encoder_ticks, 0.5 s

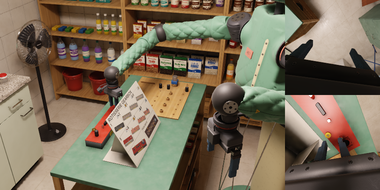R joints 65 57 -80 96 -105 80 9, 786 -400 126, 1 -1 -100, 49 -87 1, 32. L joints 116 76 -105 102 98 -98 26, 694 582 486, 0 0 -100, 0 100 0, 110. Torso joints 888. Base. Camera 1138 1199 1135, -27 -82 -50, -94 33 -3
2791,2700,1142,3138,853,2962,2150,32,3365,2917,855,3210,3161,929,2339,110,888,0,0,2048

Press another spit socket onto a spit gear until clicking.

2756,2843,1138,3239,868,2918,2080,32,3365,2915,854,3208,3161,929,2339,110,888,0,0,2048
